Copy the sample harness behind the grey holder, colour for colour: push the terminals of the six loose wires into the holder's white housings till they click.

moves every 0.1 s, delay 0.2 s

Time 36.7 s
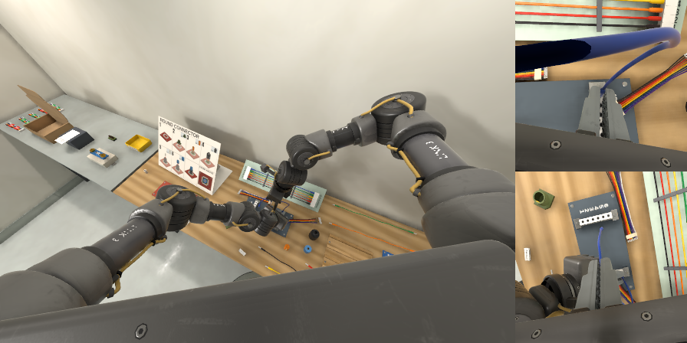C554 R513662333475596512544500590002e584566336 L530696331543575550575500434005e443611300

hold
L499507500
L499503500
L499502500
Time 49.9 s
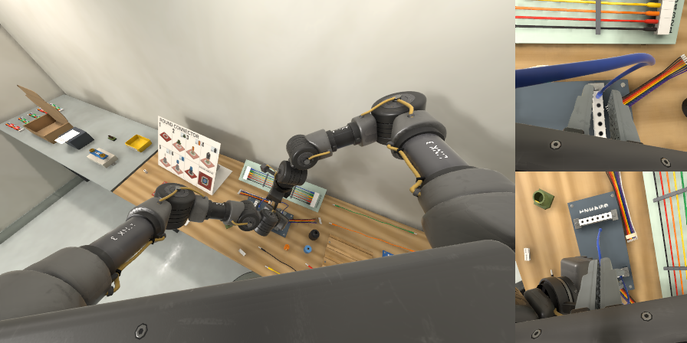C554 R513662333475596512544500590002e584565335 L529694329542577549575500434019e439610300

L457492496503500506500e469489508
L452499507503500507500e469487508
L451504517504500508500e471488506
L455505521503500507500e475488505
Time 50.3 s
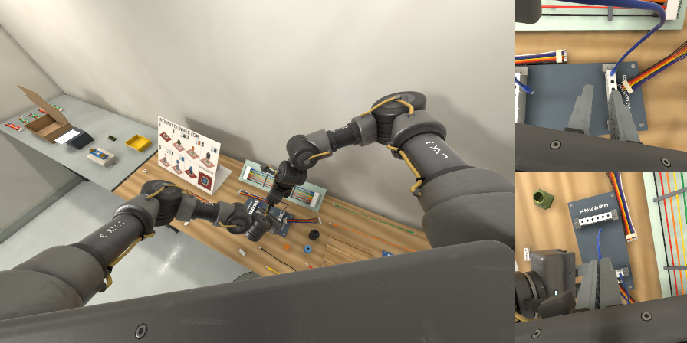C554 R513661333475596512544500590002e584566335 L516691326537578551575507434031e428606303

L466504521502500505500
L478503517501500503500
L490501510
hold
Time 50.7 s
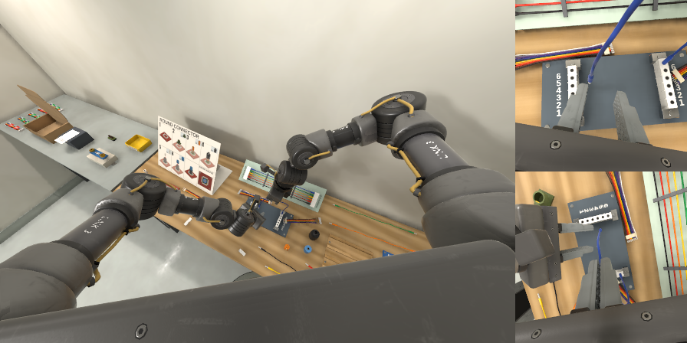C554 R513661333475596512544500590002e584565335 L500692333531578554574515435032e420603304

hold
hold
L504502502500500499489
L507503505
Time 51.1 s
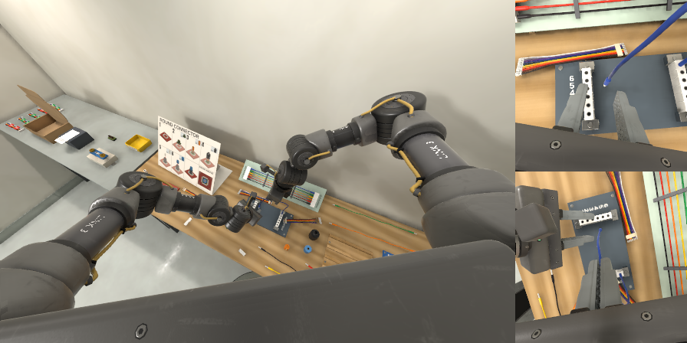C554 R513661333475596512544500590002e584565335 L498692335530579554574516435032e420602305

L510504506500500498500
L509503506
L506502504
L503500502500500499500
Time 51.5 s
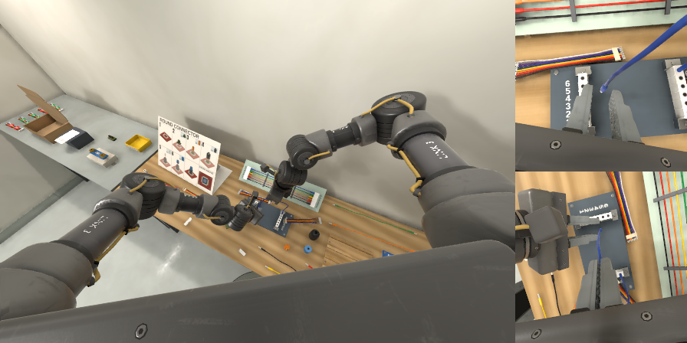C554 R513661333475596512544500590002e584565335 L501694337532578554574515435021e422604304

hold
L499499500500500500478
hold
hold
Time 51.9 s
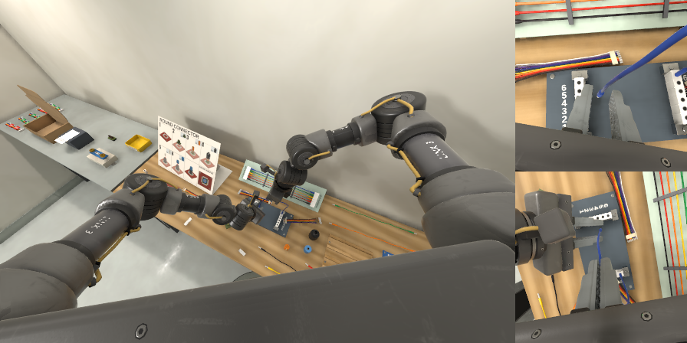C554 R513661333475596512544500590002e584565335 L502694338533578554574514435021e423604304

hold
R500500500
R499502504 L498498502500500499500
R497505509 L496496506500500498500
R495509515 L492495512498500495500e489492503
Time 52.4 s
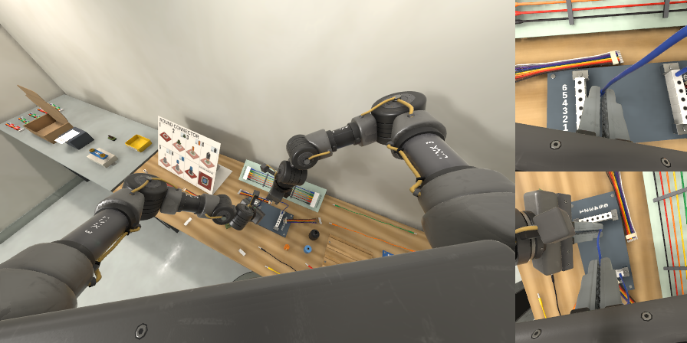C554 R513662333475596512544500590002e584566335 L502694338532578554574514435005e422604304

R494510519 L490497516495500492500e485491503
R495510519 L490499516495500491500
R496507514 L492500512496500492500
R498504507 L496499507
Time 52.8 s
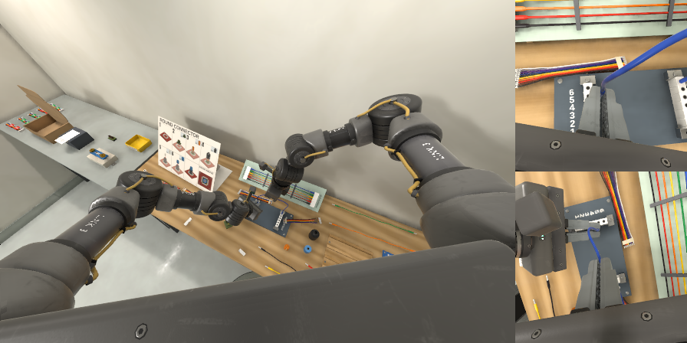C554 R511665339475596512544500590002e582568335 L499692343538577551575506434005e417601305

hold
hold
hold
R500500500 L500500499499500500500
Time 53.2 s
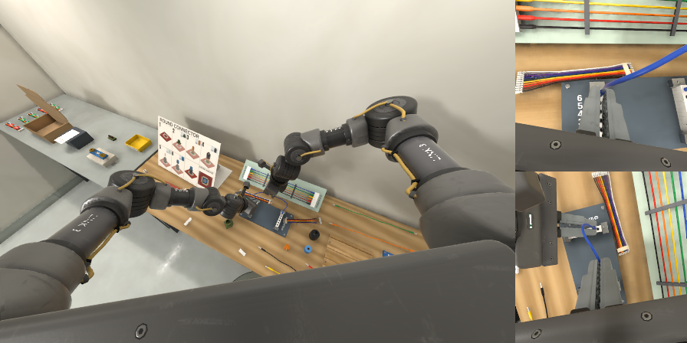C554 R511666342475596512544500590002e582568335 L498692345542576549575500434005e416601305

hold
hold
L500500500
L501501501
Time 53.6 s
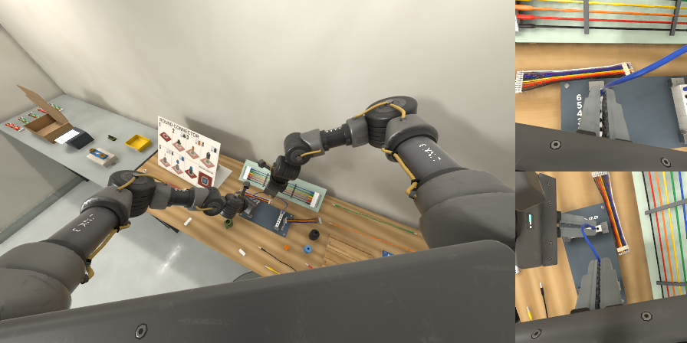C554 R511666342475596512544500590002e582568335 L497692345542577548575500434005e416601305

L501504502
L502505502
L501505502
L501504501
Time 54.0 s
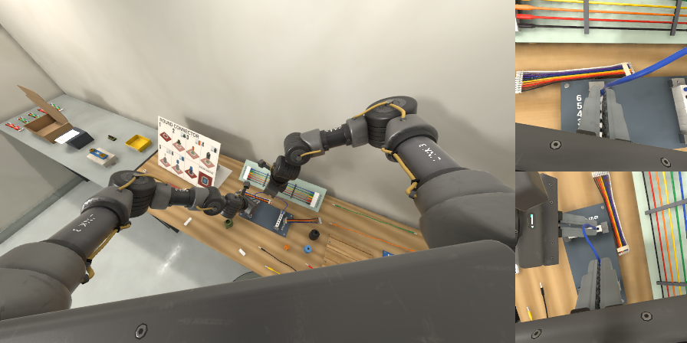C554 R511666342475596512544500590002e582568335 L498693346542577548575500434005e417601304

L500504500
L499503499
hold
L499501499
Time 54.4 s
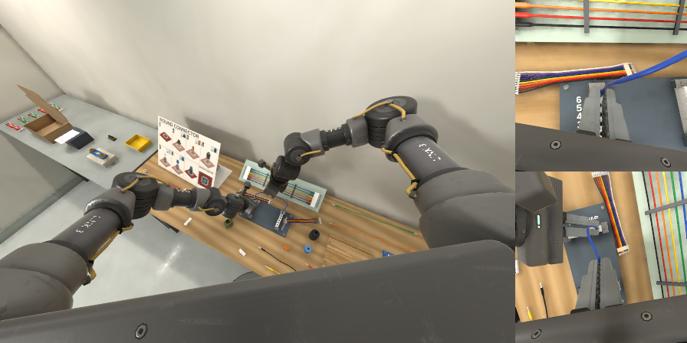C554 R511666342475596512544500590002e582568335 L498695346542577548575500434005e417602304

hold
hold
L500505499
L500510500
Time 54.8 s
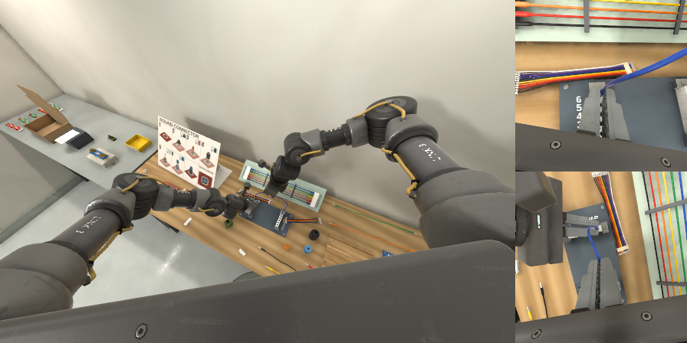C554 R511666342475596512544500590002e582568335 L498695346542576549575500434005e417603304

L500513499
L499513499
L498514498
L499511499
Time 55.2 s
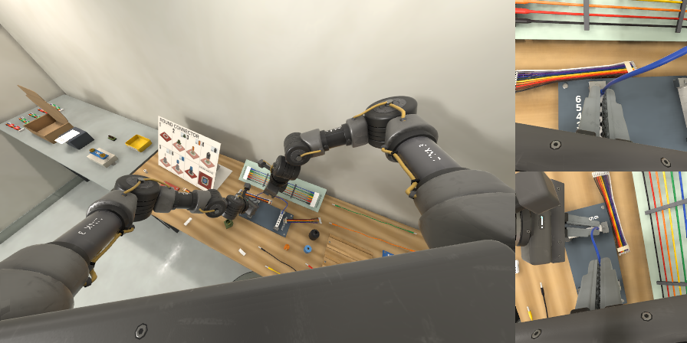C554 R511666342475596512544500590002e582568336 L498697346543576549576500434005e418605303

L499505499e504498502
L499502500
L499501500
hold
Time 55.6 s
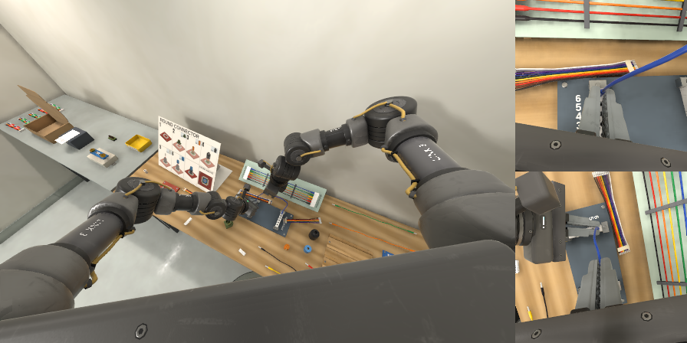C554 R511666342475596512544500590002e582569336 L498698346543575550576500435005e418605303

hold
L500500500500500500500
hold
hold
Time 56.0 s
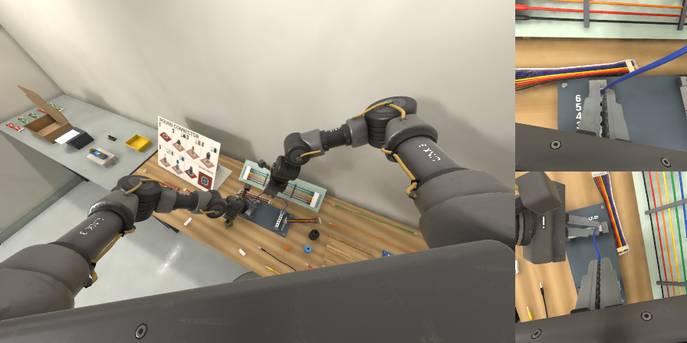C554 R511666342475596512544500590002e582568335 L498698346543576548575500434005e419604303

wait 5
R500500500500500500518 L500500500500500500515
hold
hold
hold
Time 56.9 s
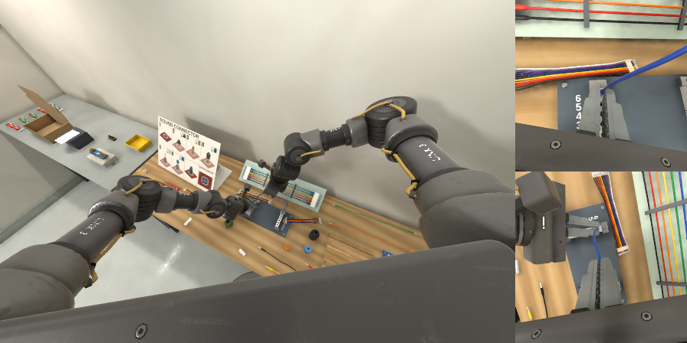C554 R511666342475596512544500590002e582568335 L498698346543576548575500434010e419604303

hold
R500496499 L499499498
R501491499 L496497494
R507485497 L492492488500500501500
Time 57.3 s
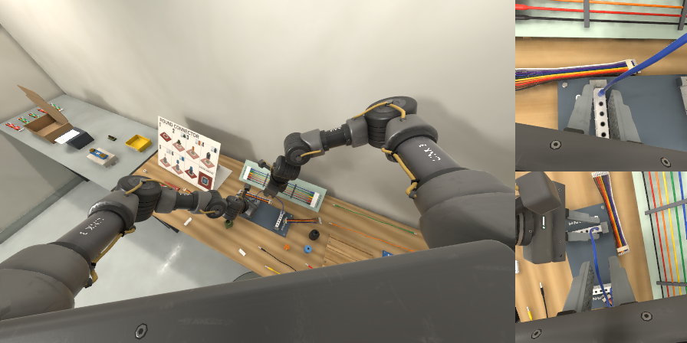C554 R511666342475596512544500590020e582568335 L498698346543576548575500434020e418604303

R515481492500500499518 L487487482500500501513
R529481486 L484480477
R542486479500499499500 L481475473e468485499
R554493475499499498500 L481473473e469484499
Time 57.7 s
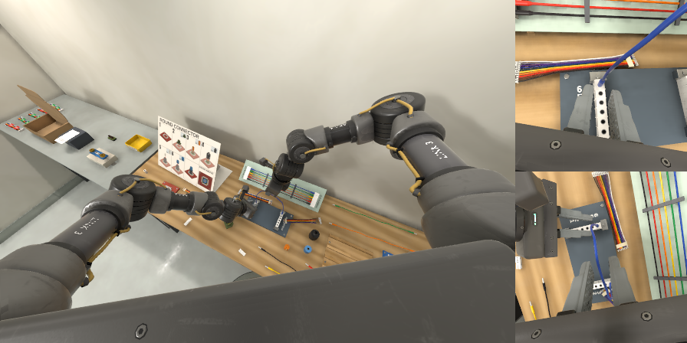C554 R514660340476596512544500590024e588564334 L495694341542577548575500434029e411602303

R559499473 L483475476e473485499
R562504477499499498500 L487480482
R561508482499499498500e555499470 L492486489
R563512489e552499465 L496492494
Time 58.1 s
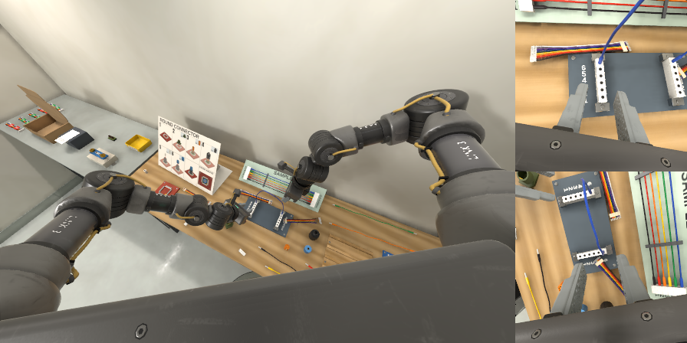C554 R535658330477597511543500590038e608562327 L487684331542577548575500434033e400596302

R563516495499500498500
R564519499498500498500 L499500499
R565520500498499498500
R565520501499499498500
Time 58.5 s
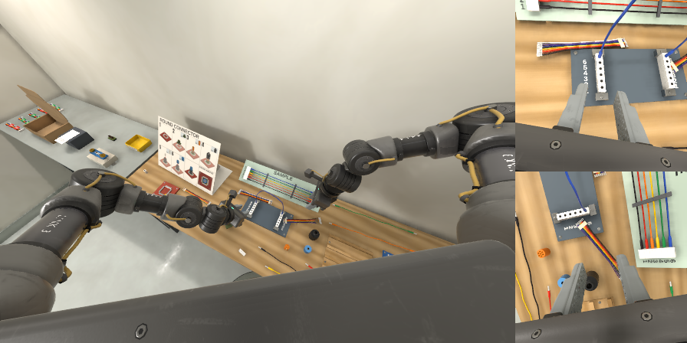C554 R559663326480597510542500591038e628562312 L486681329542577548575500434033e399595302

R564519501500499498500 L500500500
R563519501500500498500
R564519501499500497500
R565520501
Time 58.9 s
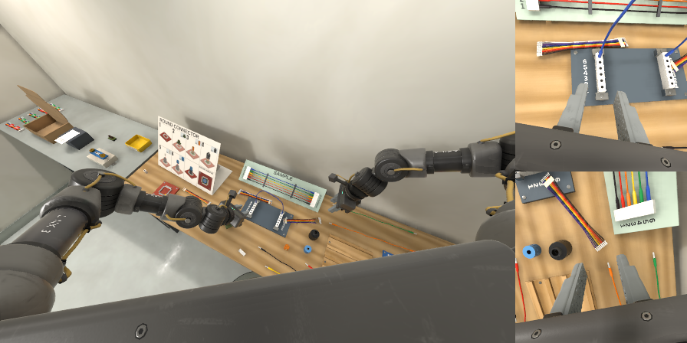C554 R584671326482598508541500591038e641563297 L486682329542577548575500434033e398595302

R565519501499499498500
R563520500499499498500
R562522501
R556525500500500498500
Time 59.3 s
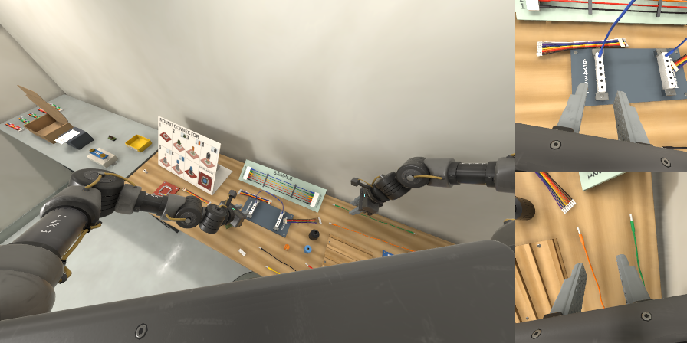C554 R606677327484599506541501591038e645564290 L486682329542577548575500434033e398595302

R550526501500500498500
R537522501
R524517501
R511510500
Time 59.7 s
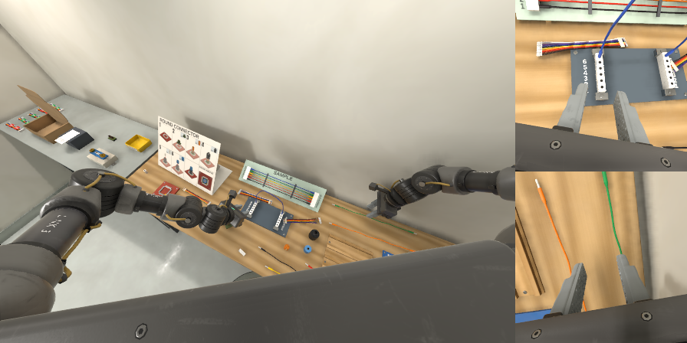C554 R631688327486599505540500592038e646568288 L486682329542577548575500434033e398595302

R504504500500500499500
hold
hold
hold
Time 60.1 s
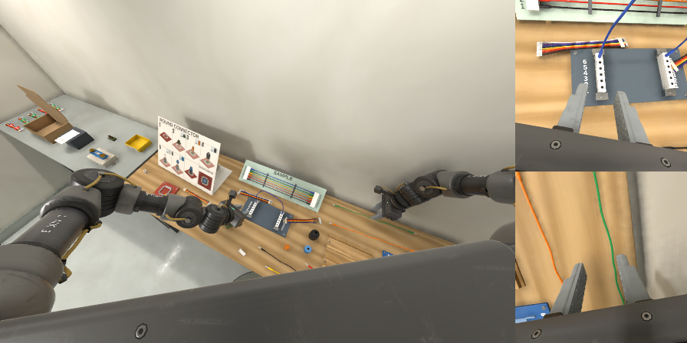C554 R635692327487599505540500592038e645570288 L486682329542577548575500434033e398595302

R500507500500501500497
R500516500
R500527501500502500500
R500533502500502500500
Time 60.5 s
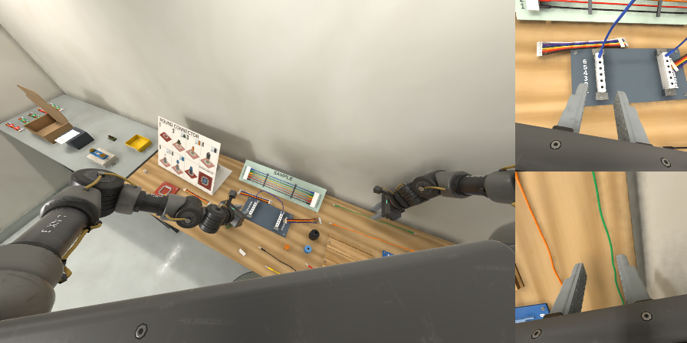C554 R635694327487599505541500591036e644572289 L486682329542577548575500434033e398595302

R499531501500502500500
R500524501
R500515500
R500509500
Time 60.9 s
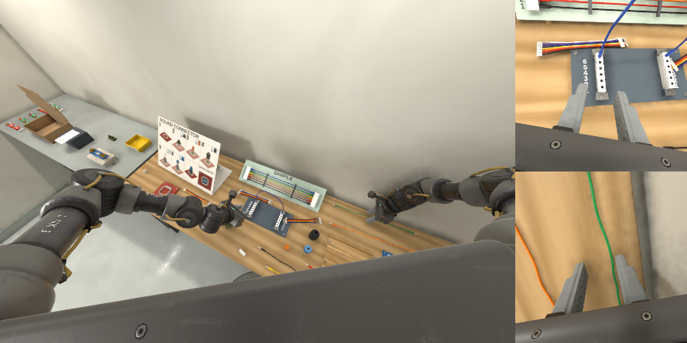C554 R635706327487599505543501590035e639581293 L486682329542577548575500434033e398595302

hold
R500502500500500500465
hold
R500502500500500500500
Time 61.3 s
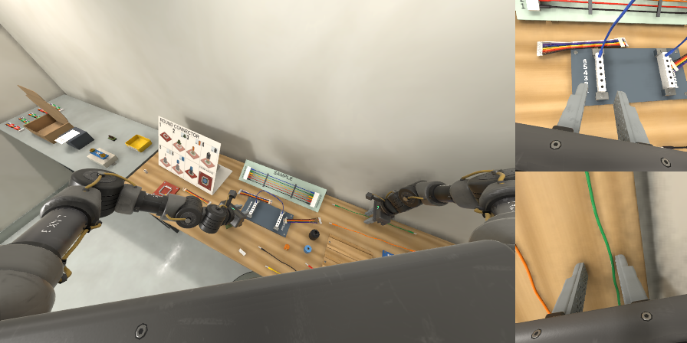C554 R636708328487599506543500590035e638583293 L486682329542577549575500434033e399595302

hold
hold
hold
hold
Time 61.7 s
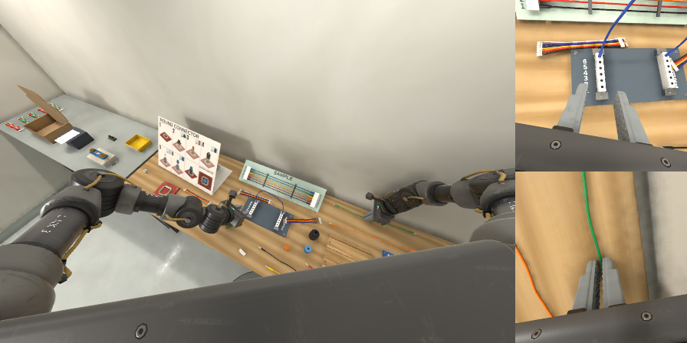C554 R635708328487599506543500590002e638583293 L486682329542577548575500434033e399595302

hold
R499498500 L500500500500500500507
R498494501
R497484502
R495475502
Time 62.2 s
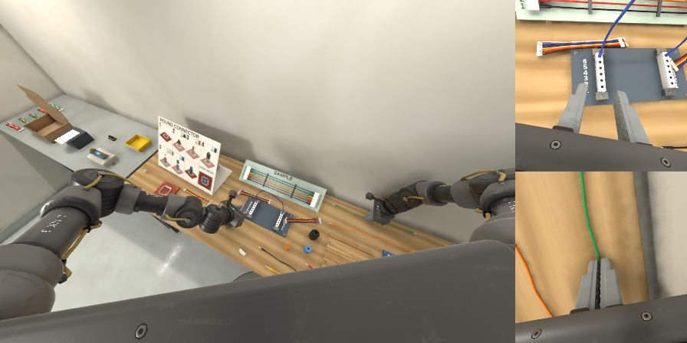C554 R635707328487599506543500590002e638582293 L486682329542577548575500434033e398595302

R492464503
R490456504
R488447506
R487441506
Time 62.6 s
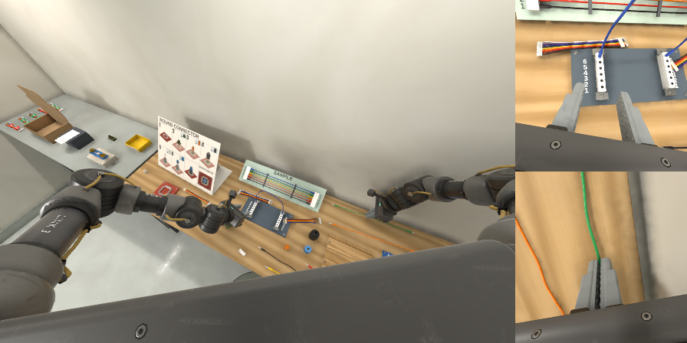C554 R633697329488599506543500590002e643573290 L485682329542577548575500434040e398595302

R486437506
R485435507
R482438508
R478444509
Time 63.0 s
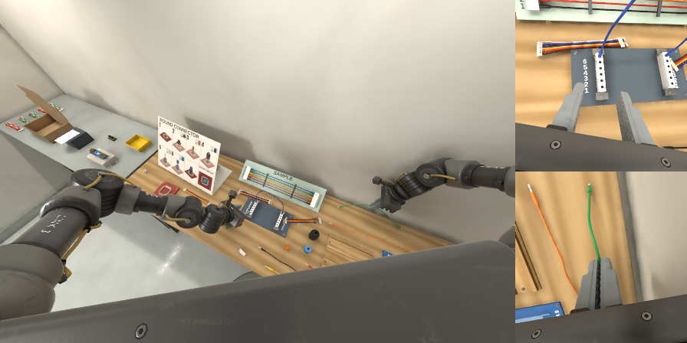C554 R628674331488599507543499590002e649561282 L485682329542577548575500434040e398595302

R471453512e499484505
R465460515 L500500501
R458470517
R451478517
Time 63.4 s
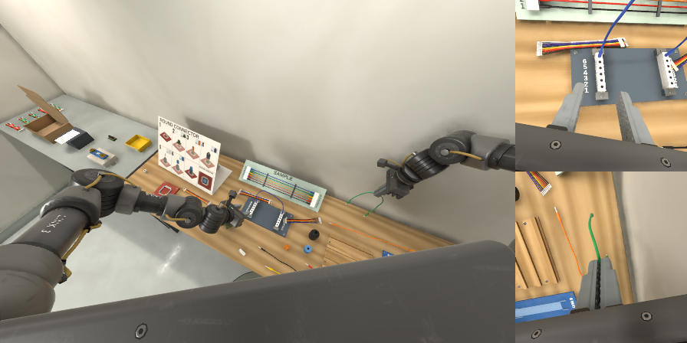C554 R619653335487599507543499590002e650555283 L485682329542577549575500434040e398595302

R444487515
R440493510
R438497503e475499537
R438497496e473497537
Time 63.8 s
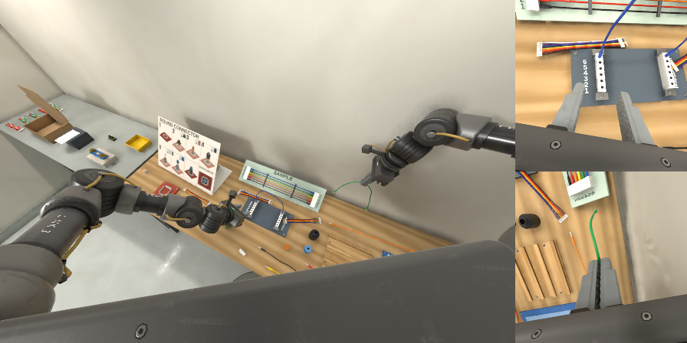C554 R599645341488599506543500590002e643554296 L486682329542577548575500434040e398595302

R441497486500501501500
R445497476
R450496465
R456497458500500500500
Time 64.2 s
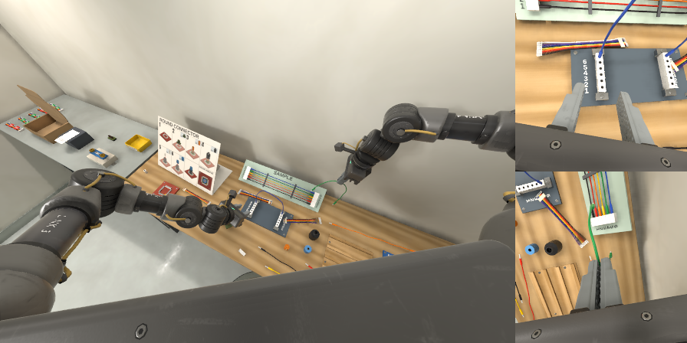C554 R576643339488599506544500590002e633553308 L486681329542577548575500434040e398595302

R462498452
R466498451
R467498456e465500528
R468498465e455493531 L500500499
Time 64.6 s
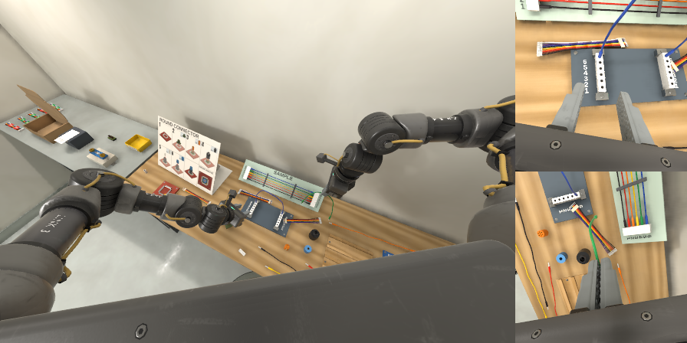C554 R559642322487599507544499590002e623555317 L486681329542577548575500434040e398595302

R465498479e448488532 L504501498
R462499493e447491528 L508503497
R456501509 L517505494500500499500
R452503521 L524507490499500499500
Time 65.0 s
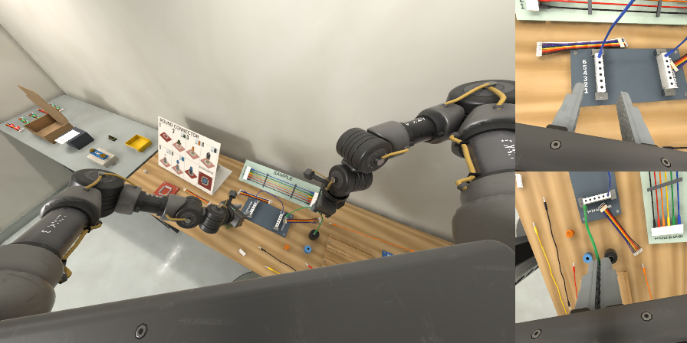C554 R546642311487599507544500590002e605552329 L487682328542577549575500434040e400596302

R450505530 L533508487499500498500e526515501
R450507534 L537509486e531516501
R454508532 L539510486e534517500
R459508528 L539511489499500499500e533517498
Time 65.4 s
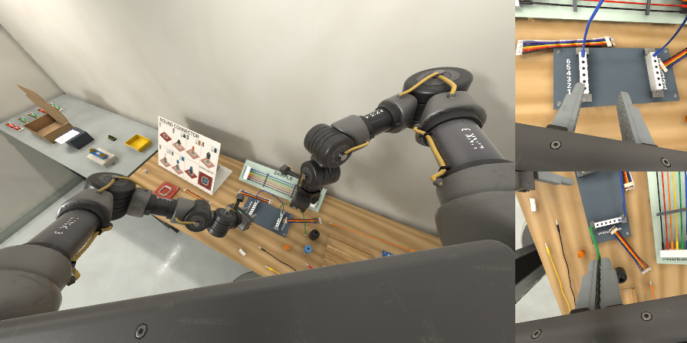C554 R527644319488599506544500590002e586553336 L497685324544576548575498434040e409602302

R466508521 L536510492e531515497
R473508517 L532509493499500498500e528513496
R482506511 L523505496
R489503507 L515504498
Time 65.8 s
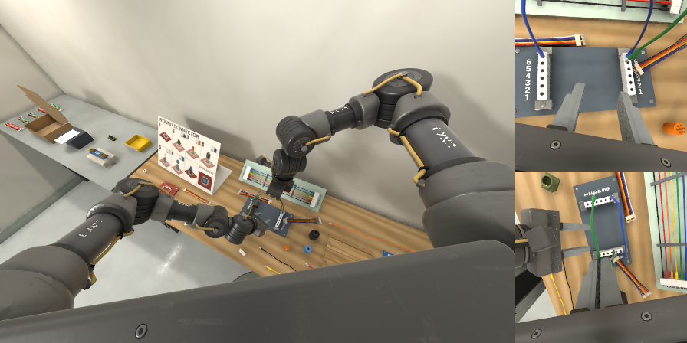C554 R512647329488599506544500590002e574555338 L511689320544576547575497434040e421608301

R495501503 L507501500
hold
hold
hold
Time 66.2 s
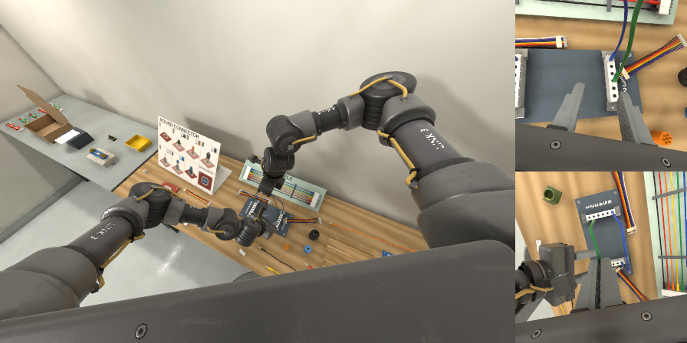C554 R508648332487599506544500590002e571556338 L516690320545576547575496434040e425609300

hold
hold
hold
hold
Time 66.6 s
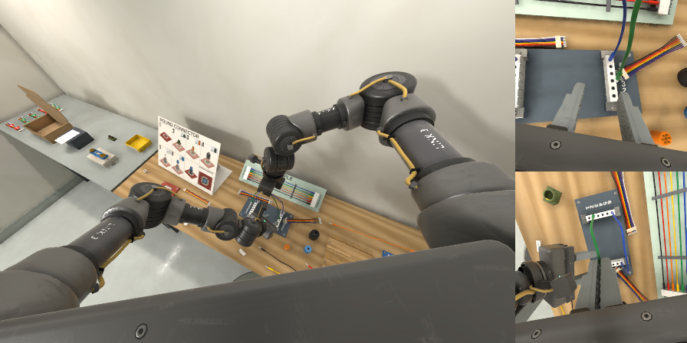C554 R508648332487599506544500590002e572556338 L516690320545576547575496434040e425609300

hold
hold
hold
hold
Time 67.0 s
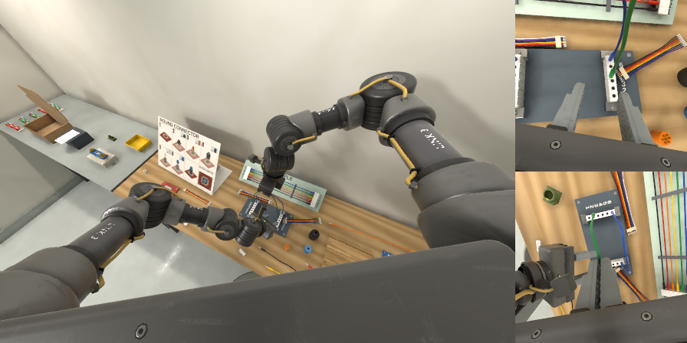C554 R508648332487599506544500590002e572556338 L516690320545576547575496434040e425609300

hold
hold
hold
hold
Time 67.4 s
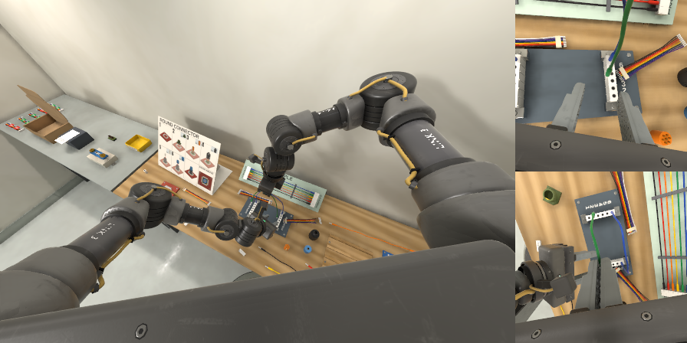C554 R508648332487599506544500590002e572556338 L516690320545576547575496434040e425609300

hold
hold
hold
L501500500
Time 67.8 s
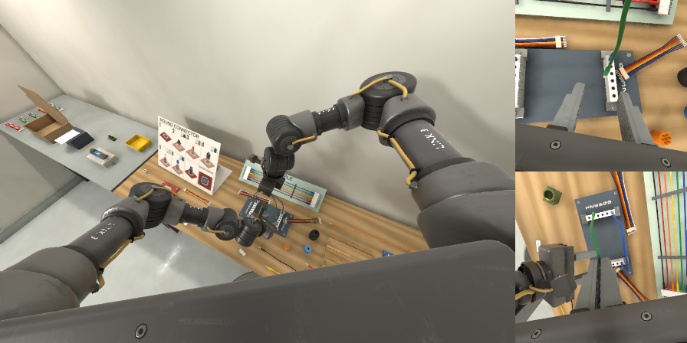C554 R508648332487599506544500590002e572556338 L516690320545576547575496434040e425609300

L503501502
L506502505499500500482
L509503509
L512503512498501499500
L511503511
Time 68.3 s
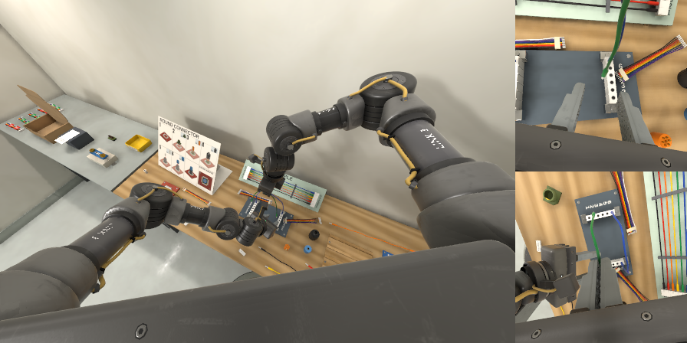C554 R508648332487599506544500590002e572556338 L518691321545576546575495434031e427610300

L509502509
L505501504499500500500
hold
hold
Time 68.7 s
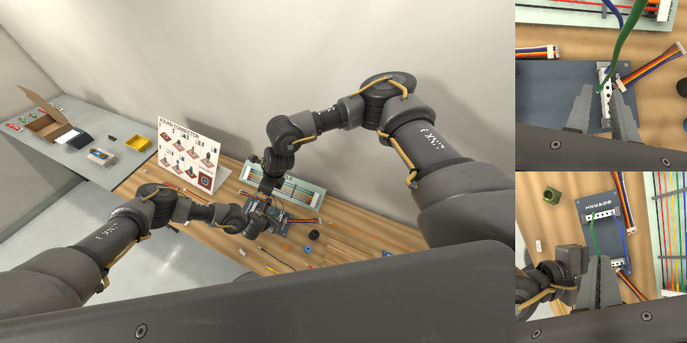C554 R508648332487599506544500590002e572556338 L522692324546576545575493434022e429610300

L499499500500500500478
hold
L500500501
hold
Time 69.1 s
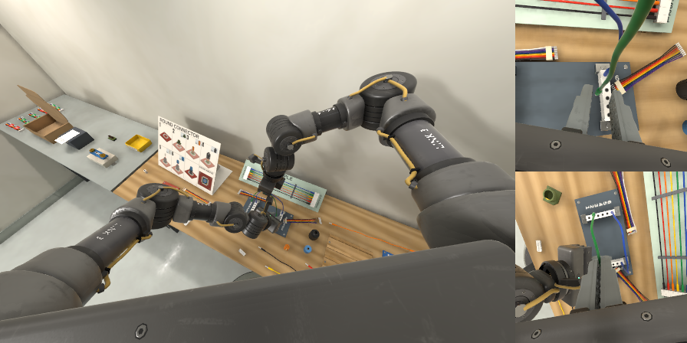C554 R508648332487599506544500590002e572556338 L522692325546577544575493434011e430610300

R500501500 L501500500
R502506499 L503500500501500501500
R504513498 L505500501502500501500e509499502
R507523496 L509501503503500502500
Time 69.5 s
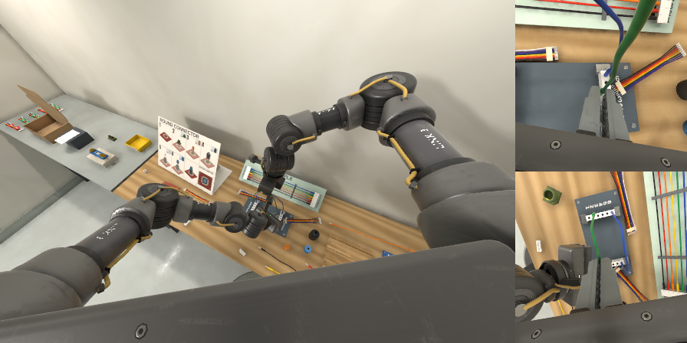C554 R508649332487599506544500590002e572557338 L522692325546577544575493434005e430610300

R509528495 L512501505503499503500
R509527495 L512502504502499503500
R507520497 L509501502502500503500
R503511498 L504501501
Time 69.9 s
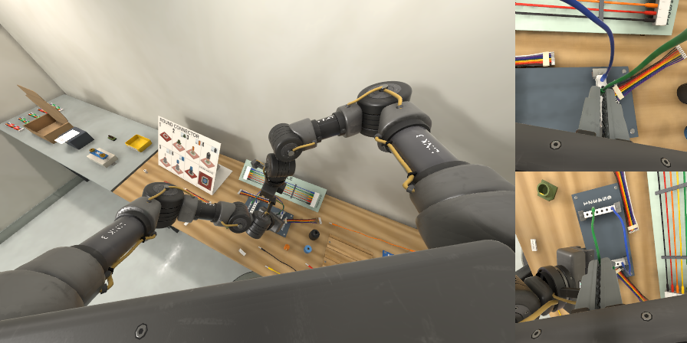C554 R511657330487599506544500590002e574564337 L526692326544577547575498434005e436610300

hold
hold
hold
hold
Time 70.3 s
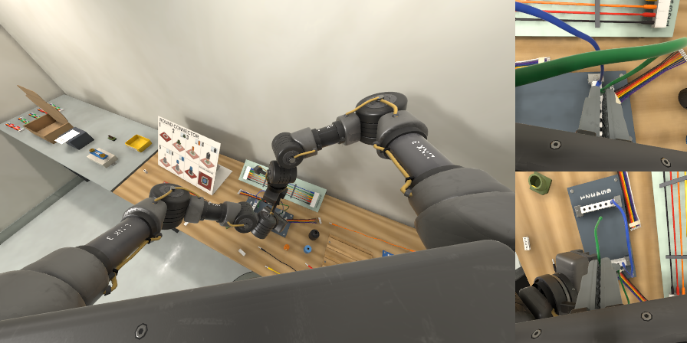C554 R512661330487599506544500590002e575567337 L528692327542577548575500434005e438610300

hold
L501503500
L501505501
L502506501
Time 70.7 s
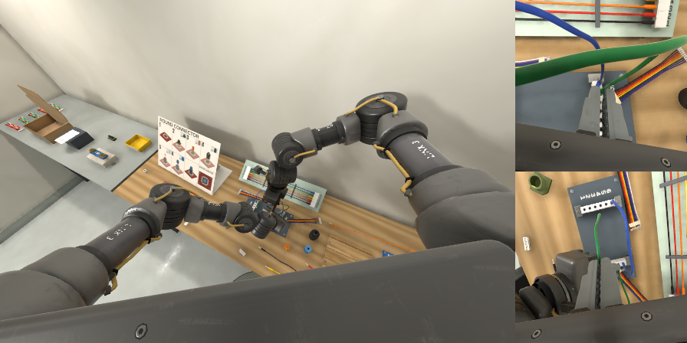C554 R512661330487599506544500590002e575566337 L528692327542577548575500434005e438610300

L501505502
L501504500
L500503500
hold
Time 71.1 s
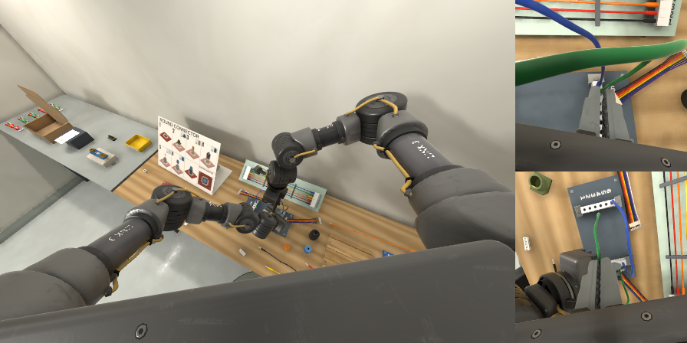C554 R512661330487599506544500590002e575566337 L528695328542577548575500434005e439611299

hold
hold
L500506499
L500510499
